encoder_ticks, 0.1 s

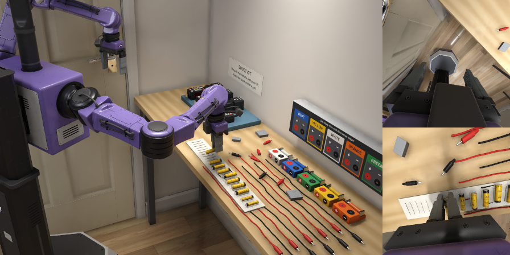R joints 116 98 65 107 50 105 7, 416 -524 46, 9 -5 -99, -51 -86 0, 13. L joints 154 6 45 95 1 -85 74, 440 19 227, 0 0 -100, 0 -100 0, 94. Torso joints 651. Base. Camera -684 -1182 823, 72 51 -48, 58 -81 1
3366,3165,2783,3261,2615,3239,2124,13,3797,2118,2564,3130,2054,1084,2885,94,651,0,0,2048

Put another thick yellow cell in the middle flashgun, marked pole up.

3399,3159,2788,3390,2527,3148,2302,0,3796,2118,2563,3130,2054,1084,2885,94,651,0,0,2048
